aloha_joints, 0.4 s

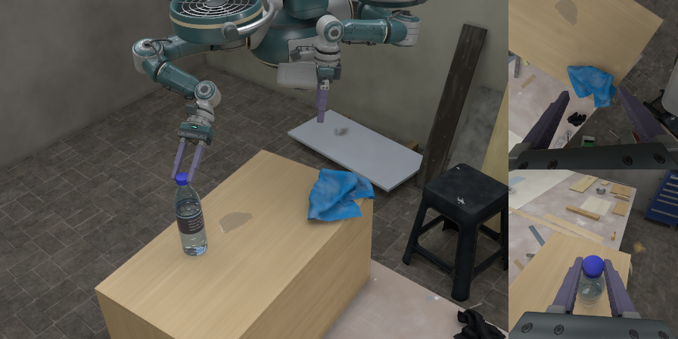R joints 107 89 -123 127 -156 73 94, 379 -439 625, 64 -51 -57, -63 -78 0, 33. L joints 94 11 -76 102 -86 94 -17, 285 -34 663, 4 -16 -99, -95 31 -9, 80. Torso joints 1051. Camera 1634 -569 1549, -78 20 -59, 30 95 -8
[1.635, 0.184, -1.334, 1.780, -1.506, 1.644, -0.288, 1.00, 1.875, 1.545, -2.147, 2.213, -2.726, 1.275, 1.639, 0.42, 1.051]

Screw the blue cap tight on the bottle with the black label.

[1.635, 0.184, -1.333, 1.780, -1.506, 1.644, -0.288, 1.00, 1.901, 1.549, -2.119, 2.187, -2.625, 1.262, 1.558, 0.68, 1.051]
